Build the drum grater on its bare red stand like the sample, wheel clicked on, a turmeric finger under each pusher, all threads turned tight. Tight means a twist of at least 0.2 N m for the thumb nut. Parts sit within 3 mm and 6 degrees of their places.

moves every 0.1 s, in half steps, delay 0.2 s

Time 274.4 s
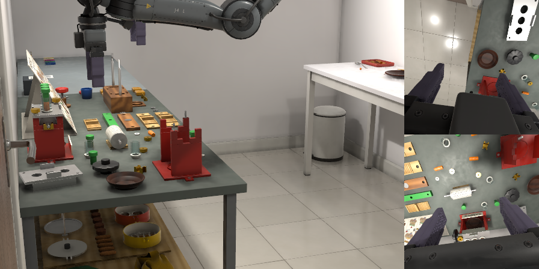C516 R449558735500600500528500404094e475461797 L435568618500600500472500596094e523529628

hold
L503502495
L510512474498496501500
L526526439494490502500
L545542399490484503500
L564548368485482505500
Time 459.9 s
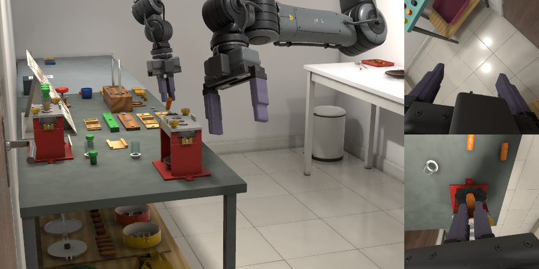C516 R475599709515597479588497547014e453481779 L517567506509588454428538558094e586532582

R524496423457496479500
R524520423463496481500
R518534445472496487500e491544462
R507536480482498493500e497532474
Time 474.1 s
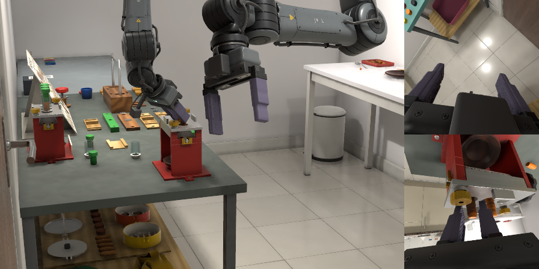C516 R486604672548571551428500569027e457496683 L517567506509588454428538558094e586532582

R491446528466484511500
R484476555460482511500
R480512577458482511500
R483530593458482511500e471504661
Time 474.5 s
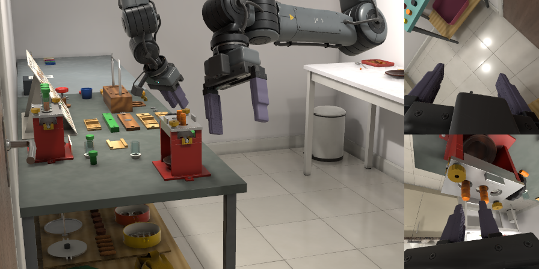C516 R484594675539583540422507562032e443484698 L517567506509588454428538558094e586532582

R479536599458482513500e492520686
R475538603458482513500
R475536603458480513500
R477534597458482513500e552488680
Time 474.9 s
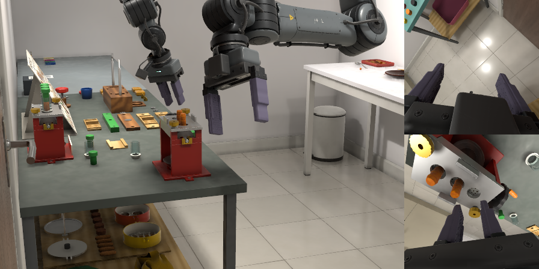C516 R479600696525596513412517544032e438483742 L517567506509588454428537558094e586532582

R479536595458482513500e580494684
R477536599458482513500e595492663
R475534603458482513500e588484623
R473532603456482515500
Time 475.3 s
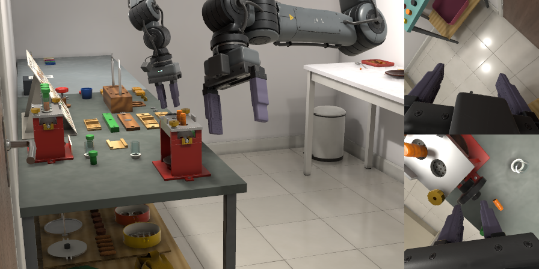C516 R475606715517598489406519527032e448482771 L517567506509588454428537558094e586532582

R475532597456482515500
R481546581456480515500e524522515
R486562556458480513500
R493578526460482513500
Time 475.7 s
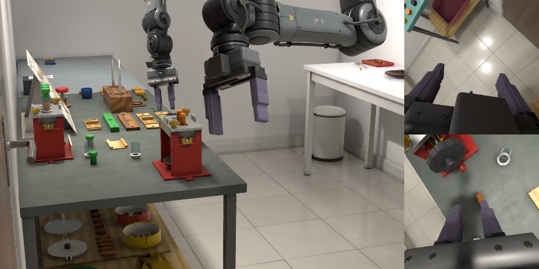C516 R470613737510592461401514509032e462478790 L517567506509588454428537558094e586532582

R496586500462484513500
R504574490470486509500e547618461
R506554492478492507500e553590472
R502532500488496504500e537554483
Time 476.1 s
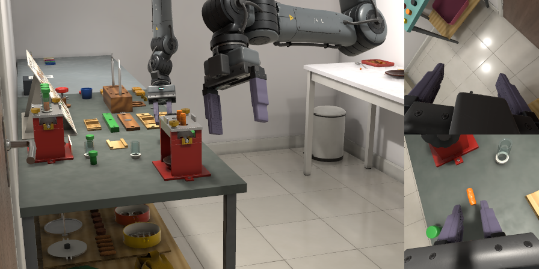C516 R467629745508577437400504492032e466498783 L516567506509588454428538558094e586532582

hold
R496502498
hold
hold
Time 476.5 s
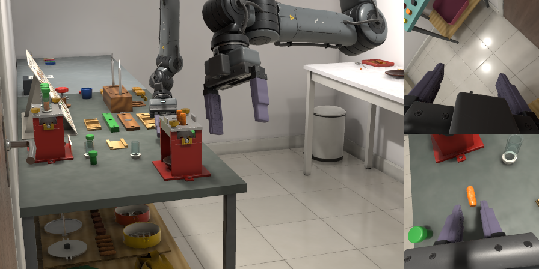C516 R469637744509570430401500487032e474511779 L517567506509588454428538558094e586532582

hold
R502514486500498500500
R505528470500496500500
R509534462500494500500
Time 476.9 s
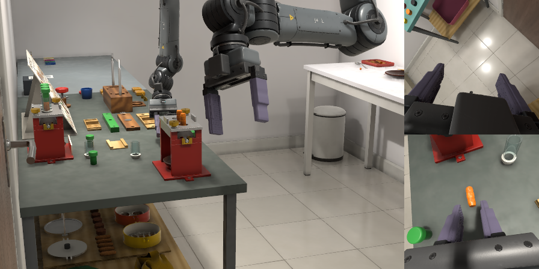C516 R468637744509571430401500487032e474511779 L517567506509588454428538558094e586532582

R507530470500494500500
R501516484
hold
hold
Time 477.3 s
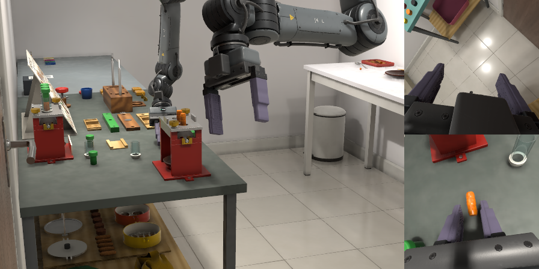C516 R469643737512570430401500483032e476518774 L517567506509588454428538558094e586532582

R500500500502500500479
hold
hold
hold
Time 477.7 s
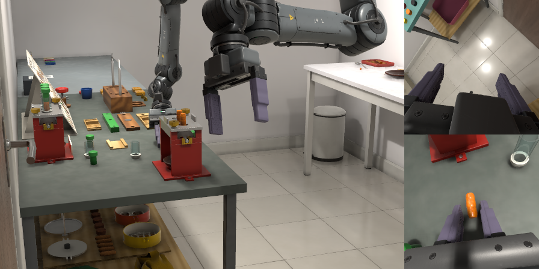C516 R469644736512571430401500483032e475518773 L517567506509588454428538558094e586532582

hold
hold
hold
hold
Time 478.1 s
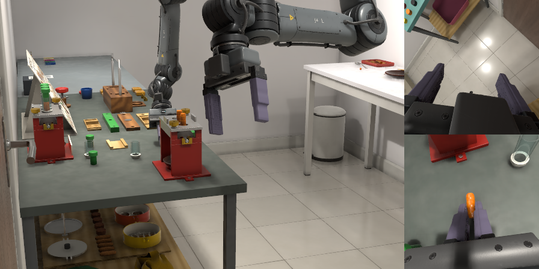C516 R469644736512571431401500483014e475518773 L517567506509588454428538558094e586532582

R500484500504508492500
R500466502511518484500
R496446506519528475500
R498432504523534469500
R502426504523536465500
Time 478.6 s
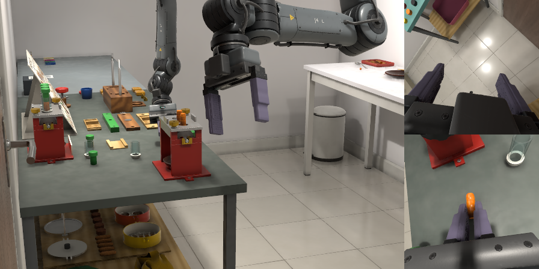C516 R469639736511574434401509493014e471512776 L517567506509588454428538558094e586532582

R504426502523538463500
R504428500525538463500
R502430496525538465500
R504434492525538465500
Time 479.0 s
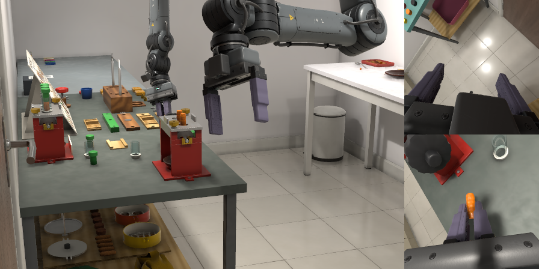C516 R470623737514582445409533525014e464492786 L517567506509588454428538558094e586532582

R508442486525538465500
R507448478523538465500
R507454470523538465500
R509462464525538465500
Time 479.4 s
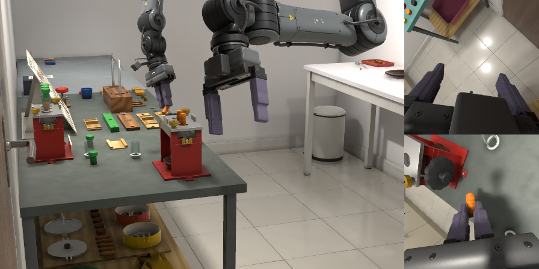C516 R471609735522587455431546556014e464478792 L517567506509588454428538558094e586532582

R511468456525538463500
R512474450525538463500
R514480442525538465500
R516486435525538465500
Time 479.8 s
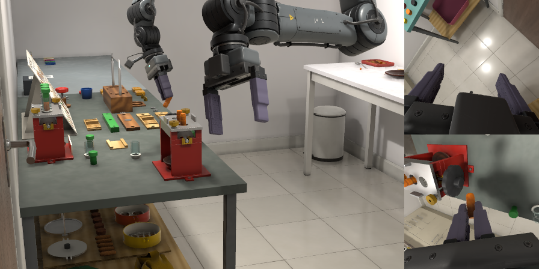C516 R473601727533587463464548580014e463476791 L517567506509588454428538558094e586532582

R516490431525538465500
R514492434525538465500e468530451
R512494440525538465500
R510496448527538465500
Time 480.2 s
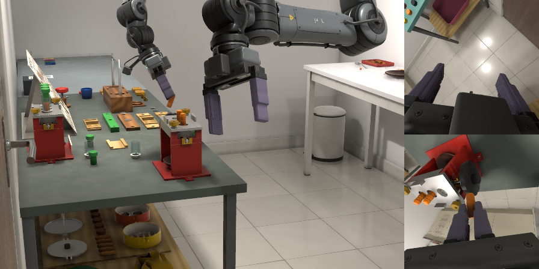C516 R476598713546583468501536593014e457482784 L517567506509588454428538558094e586532582

R513498454525538465500
R513498454521532471500
R511502454517526477500
R507508454511520484500
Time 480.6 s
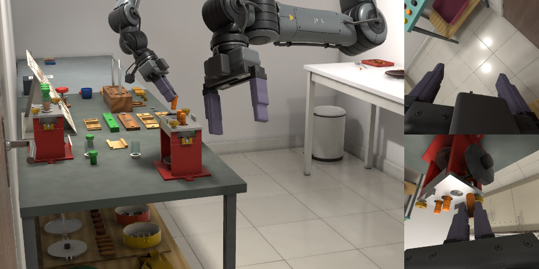C516 R479597701558575468534513593014e452489774 L517567506509588454428538558094e586532582

R507514462508514488500
R503512480506508494500
R502504494
hold
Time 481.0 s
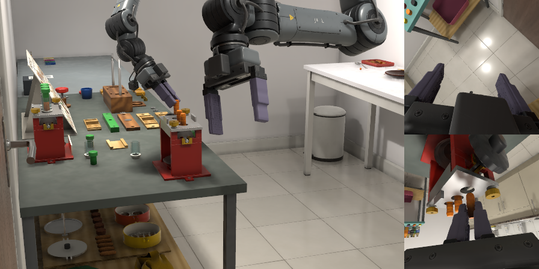C516 R480599692562571466547501588014e451494767 L517567506509588454428538558094e586532582

hold
hold
R498504500498500498500
R498508500
R500510498
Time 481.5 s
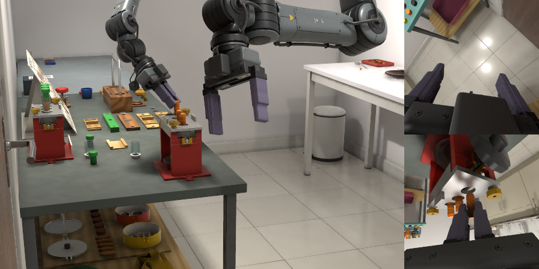C516 R480599692562571466548500588014e451495766 L517567506509588454428538558094e586532582

R500510498
R500512500
R500512500
R500512500
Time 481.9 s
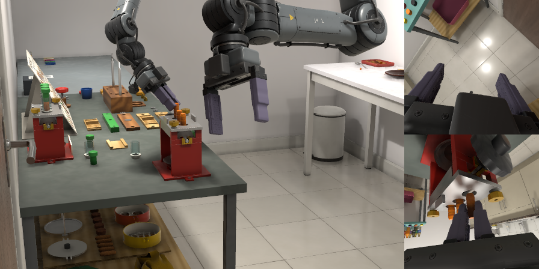C516 R480602692562570466548500588014e451497765 L517567506509588454428538558094e586532582

R500512500
hold
R502504500
hold
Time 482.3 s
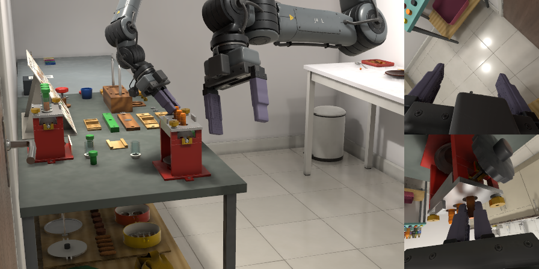C516 R480604692562570466548500588014e451498764 L517567506509588454428538558094e586532582

R500500500
hold
hold
hold
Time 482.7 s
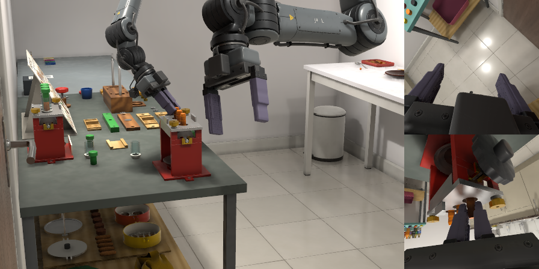C516 R480604692562570466548500588014e451498764 L517567506509588454428538558094e586532582

R500500500500500500513
hold
hold
hold
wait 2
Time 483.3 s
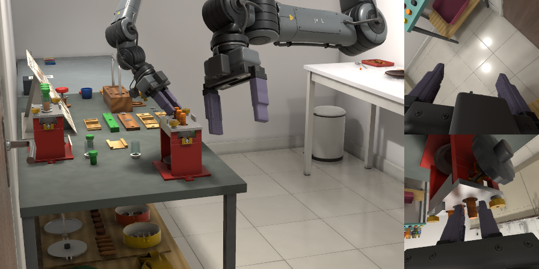C516 R480604692562570466548500588027e451498764 L517567506509588454428538558094e586532582

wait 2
R498480502500494508500
R496460504502486516516
R484450510503476526500
R475456517503468534500
R455496527505466536500
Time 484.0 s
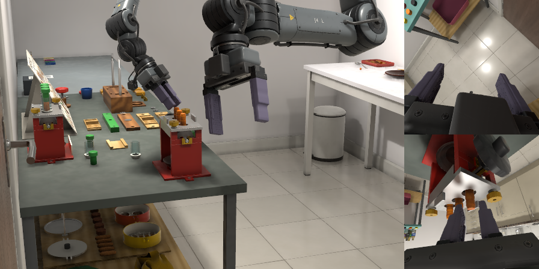C516 R479599692559576471541503591027e450495766 L517567506509588454428538558094e586532582

R439542536505466536500e487492482
R427566542503464538500e489502476
R419574545503464540500
R419574545505466538500
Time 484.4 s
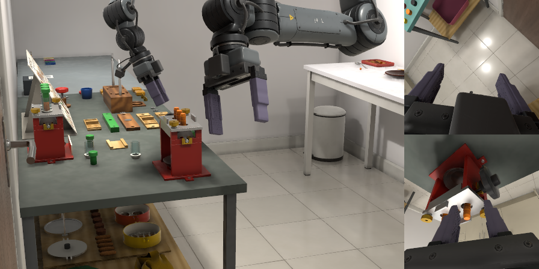C516 R469601699541590486515508599043e448490765 L517567506509588454428538558094e586532582

R425572540505466538500
R439570532503468536500
R459568523503472530500
R476558513503480524500
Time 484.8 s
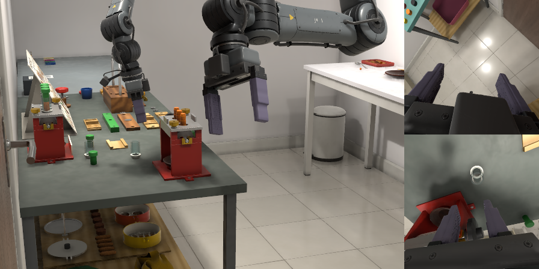C516 R451617708516599497486505599043e447493761 L517567506509588454428538558094e586532582

R490546504501486518500
R496524500
R500508500500498502500
hold
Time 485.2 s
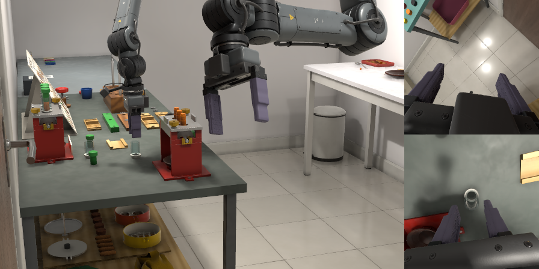C516 R447628711501600500472500596043e448498757 L517567506509588454428538558094e586532582

hold
R502518500
R500538500
R502544500
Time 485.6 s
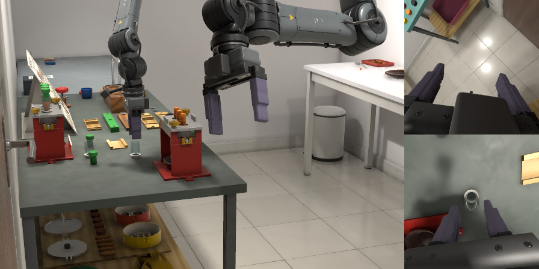C516 R447629711500600500471500596043e449499757 L517567506509588454428538558094e586532582

R502538500
R500522500
R500508500
hold
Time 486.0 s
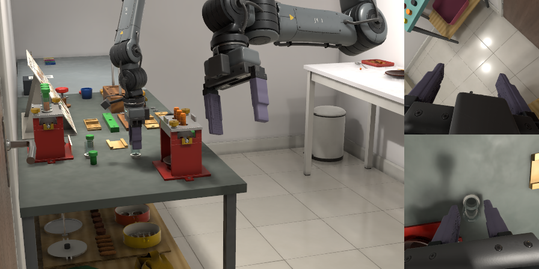C516 R447638711501600500471500596043e450504752 L517567506509588454428538558094e586532582

R500500500500500502479
hold
hold
hold
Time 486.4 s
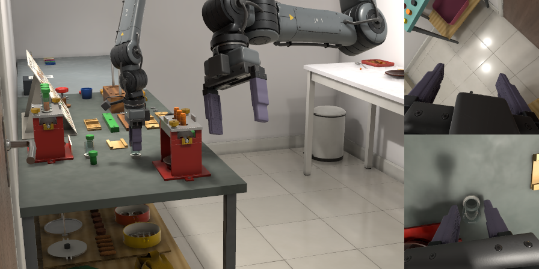C516 R447638711500600500471500596043e451505752 L517567506509588454428538558094e586532582

hold
hold
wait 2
R500478500500498500500
R500450500500496500500e485464520
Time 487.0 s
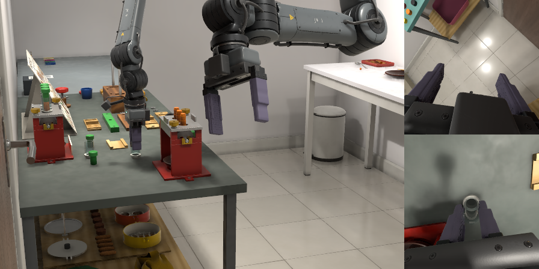C516 R447638711500600500471500596028e451505752 L517567506509588454428538558094e586532582

R496422500500494500500e479446533
R500400500500492498500
R508388496500492498500
R520390485502490500500
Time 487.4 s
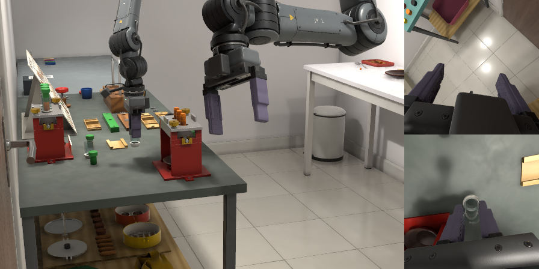C516 R447622711500600500467500594028e447495759 L517567506509588454428538558094e586532582

R545408465502490500500
R568426448500490498500
R580438439500490498500
R582442435500490500500e478502445
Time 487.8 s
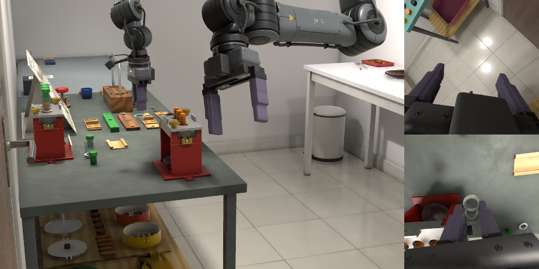C516 R454603705500600500461500592028e446487764 L516567506509588454428538558094e586532582

R582442435500490500500
R580444437502490500500
R578458440502490500500
R570478446500488500500
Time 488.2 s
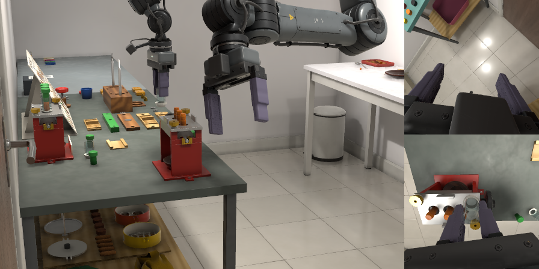C516 R472590692500600499454500589028e442487754 L517567506509588454428538558094e586532582

R545506467500492500500
R518528487500496500500
R504526498500498498500
hold
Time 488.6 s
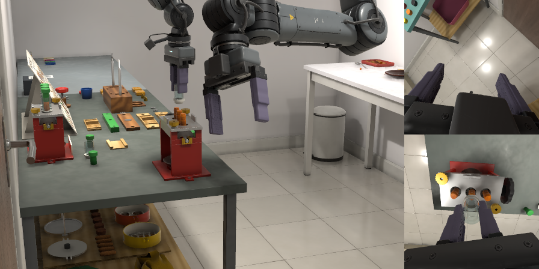C516 R484588682499600500448500586028e441493737 L517567506509588454428538558094e586532582

hold
hold
hold
R500504500
R500508500
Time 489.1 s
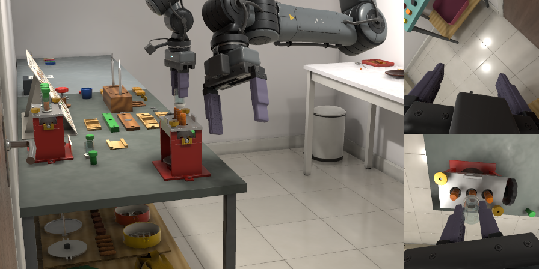C516 R484590682500600500448500585028e441494737 L517567506509588454428538558094e586532582

R500510500
R500510500
R500512500
R500512500
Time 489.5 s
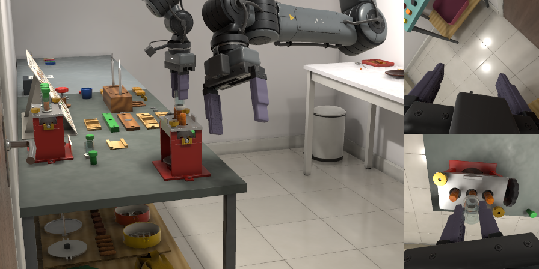C516 R484592682500600500448500585028e442495737 L517567506509588454428538558094e586532582

R500510500
R498510500
R498512502
R500512502
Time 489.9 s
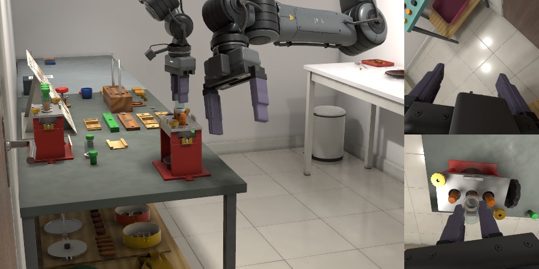C516 R484594682500600500448500585028e442496737 L517567506509588454428538558094e586532582

R502510500
R502510498
R500512500
R498512500
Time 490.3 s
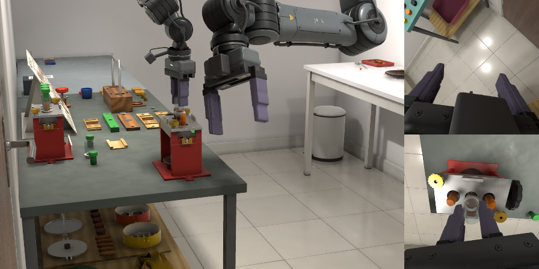C516 R484597682500600500448500585028e443497737 L517567506509588454428538558094e586532582

R498510500
R500510500
R502512500
R500512500
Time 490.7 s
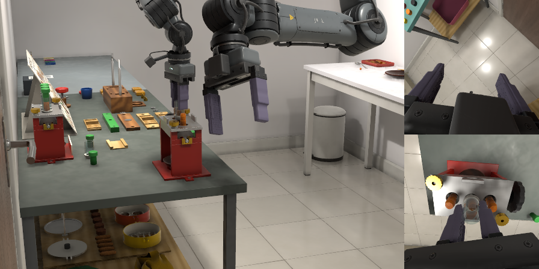C516 R484599682500600500448500585028e443498737 L517567506509588454428538558094e586532582

R500510500
R500508500
R500506500
hold
